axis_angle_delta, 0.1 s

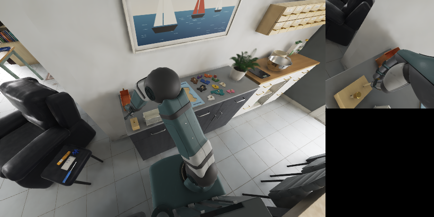R 530 292 128, 0 0 -100, 87 50 0, 4, tips 16 37 124, 21 54 125, 4 57 126. Base. Head -12 52. Camera 14 158 809, 61 -13 -78, -21 -98 0

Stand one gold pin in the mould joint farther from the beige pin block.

position: 0.2 -1.7 2.6; rotation: -0.20 0.04 -0.98 1.3; gripper: 0.0; thumb: -0.1 0.6 -0.1; index: -0.1 -0.2 -0.1; middle: 0.0 -0.4 -0.2
base: 0.0 0.0 0.0
